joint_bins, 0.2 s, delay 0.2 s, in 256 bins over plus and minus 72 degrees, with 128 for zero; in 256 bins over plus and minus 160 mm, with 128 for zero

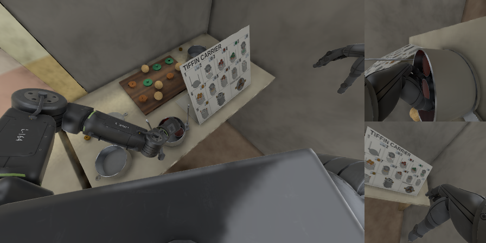R joints -66 63 94 126 90 -81 9, 322 -467 336, 0 0 -100, 100 0 0, 81, tips 13 -11 103, 18 89 104, 3 90 105, -11 90 102, -24 88 86. L joints 74 23 -127 122 -6 -68 52, 392 -2 39, 60 19 -78, -29 96 0, 35, tips 12 -6 104, 13 -71 105, 5 -37 55, -8 -35 49, -18 -34 45. Torso joints 762. Base. Camera 115 -13 612, 45 -8 -89, -17 -98 0

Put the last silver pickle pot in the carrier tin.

128 128 128 128 128 128 128 255 128 128 128 128 128 128 128 128 128 128 128 128 128 128 128 135 130 132 137 136 125 124 112 128 128 128 128 128 128 128 128 129 128 128 129 128 128 128 128 128 128 128
